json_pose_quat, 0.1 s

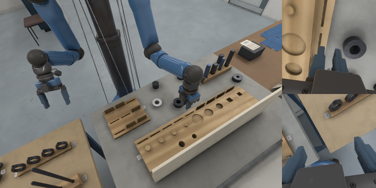R 416 -261 205, 50 0 -87, 0 -100 0, 94. L 490 375 90, 1 1 -100, -94 -34 -1, 18. Base. Camera 886 148 760, -62 0 -79, 15 98 -11
{"right": {"position": [0.416, -0.261, 0.205], "rotation": [0.000, 0.966, -0.001, 0.258], "gripper": 0.094}, "left": {"position": [0.490, 0.375, 0.090], "rotation": [0.005, -0.820, 0.572, -0.001], "gripper": 0.018}, "base": [0.000, 0.000, 0.000]}

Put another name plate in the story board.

{"left": {"position": [0.493, 0.325, 0.094], "rotation": [0.003, -0.820, 0.572, -0.002]}}
